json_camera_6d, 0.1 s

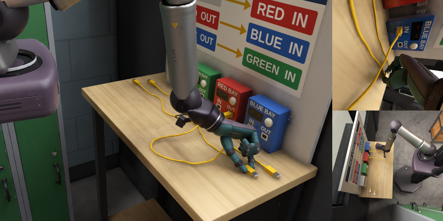R 206 142 841, 34 93 -16, 84 -22 49, 2, tips 15 34 124, 16 59 125, 6 44 72, -10 40 63, -21 39 57. Base. Camera 1413, 5 -87 -48
{"arm": {"position": [0.206, 0.142, 0.841], "rotation": [-0.423, 0.298, 0.855, 0.840, -0.224, 0.494], "gripper": 0.002, "thumb": [0.015, 0.034, 0.124], "index": [0.016, 0.059, 0.125], "middle": [0.006, 0.044, 0.072], "ring": [-0.010, 0.040, 0.063], "little": [-0.021, 0.039, 0.057]}, "base": [0.000, 0.000, 0.000]}

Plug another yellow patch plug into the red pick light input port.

{"arm": {"position": [0.206, 0.136, 0.839], "rotation": [-0.434, 0.301, 0.849, 0.831, -0.230, 0.507], "gripper": 0.000, "thumb": [0.019, 0.064, 0.111], "index": [0.022, 0.029, 0.111], "middle": [0.006, 0.044, 0.069], "ring": [-0.010, 0.040, 0.060], "little": [-0.020, 0.040, 0.055]}, "base": [0.000, 0.000, 0.000]}
